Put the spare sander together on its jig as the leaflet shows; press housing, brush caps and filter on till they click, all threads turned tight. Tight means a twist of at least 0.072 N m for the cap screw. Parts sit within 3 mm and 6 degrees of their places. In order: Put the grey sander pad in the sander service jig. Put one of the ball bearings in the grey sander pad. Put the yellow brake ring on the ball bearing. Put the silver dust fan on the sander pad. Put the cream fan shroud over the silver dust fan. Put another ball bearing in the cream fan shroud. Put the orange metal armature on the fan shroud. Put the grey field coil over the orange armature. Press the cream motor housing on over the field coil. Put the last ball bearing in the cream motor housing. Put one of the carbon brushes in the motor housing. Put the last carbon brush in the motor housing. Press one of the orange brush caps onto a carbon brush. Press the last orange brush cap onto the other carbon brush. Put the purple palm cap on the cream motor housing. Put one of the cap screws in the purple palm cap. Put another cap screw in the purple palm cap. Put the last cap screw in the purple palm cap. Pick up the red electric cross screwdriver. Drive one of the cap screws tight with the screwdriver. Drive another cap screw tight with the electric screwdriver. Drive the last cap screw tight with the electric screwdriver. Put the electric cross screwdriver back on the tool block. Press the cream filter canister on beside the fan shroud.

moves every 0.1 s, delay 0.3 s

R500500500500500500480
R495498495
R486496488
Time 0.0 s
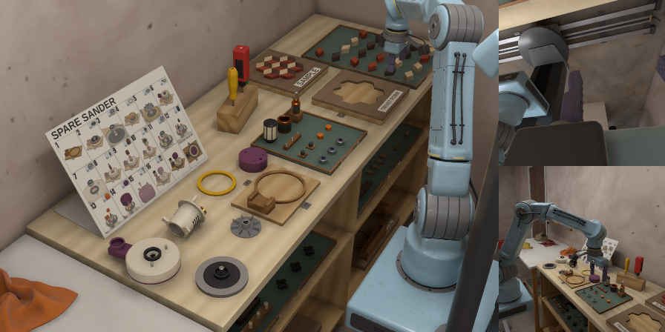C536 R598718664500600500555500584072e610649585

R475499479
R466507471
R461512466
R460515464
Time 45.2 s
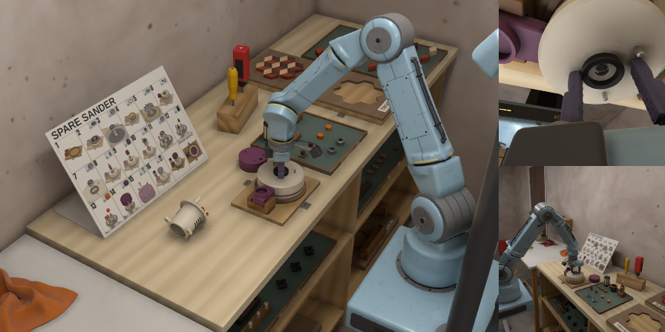C536 R518761599500600500505500600048e573652581

R510482512
R522487524
R531495534
R534501537
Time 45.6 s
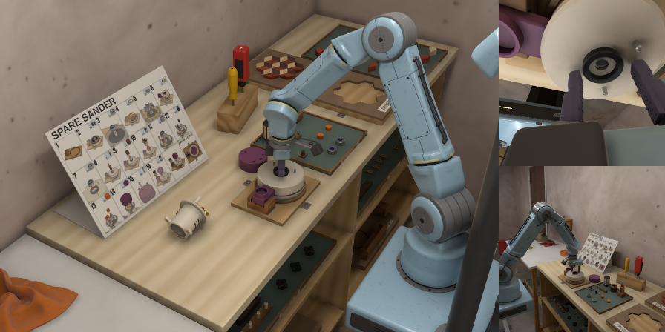C536 R519757600500600501505499600048e576650579

R535506539
R536508540
R535509539
R535510539
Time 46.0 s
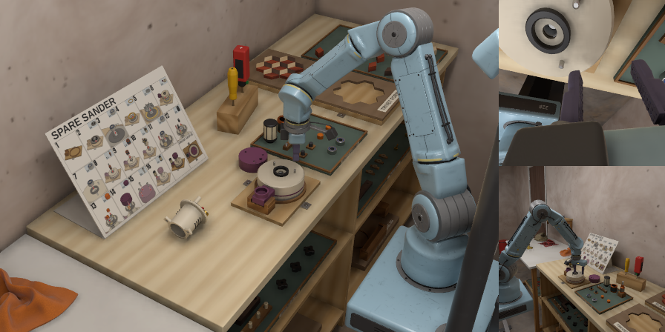C536 R533755614500600500505500600048e585650583

R535513539
R533516536e519514523
R526520528
R517522518500501500500
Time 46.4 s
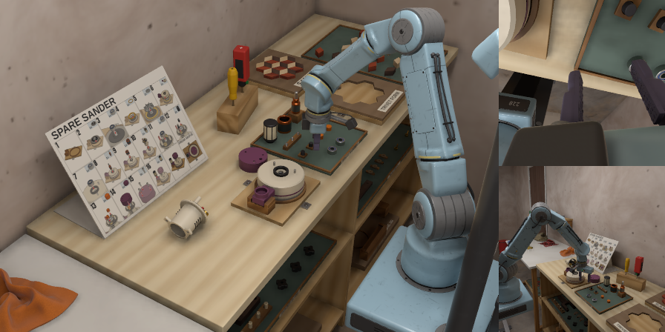C536 R548760631500600500505500600048e593654592

R507516508
hold
R500500500
hold
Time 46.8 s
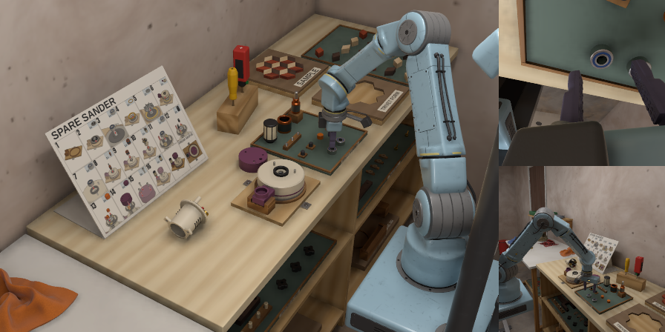C536 R558768642500600500506500600048e597660600

R500500500501500500494
R500506501
R500514502500500500500
R500514503
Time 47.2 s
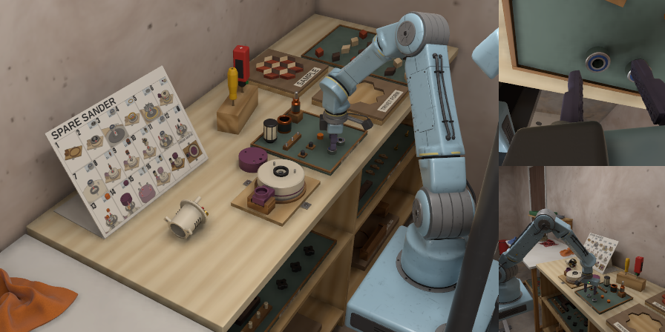C536 R558769642500600500506500600048e597660599

R500507503
hold
hold
R500500500500500500460
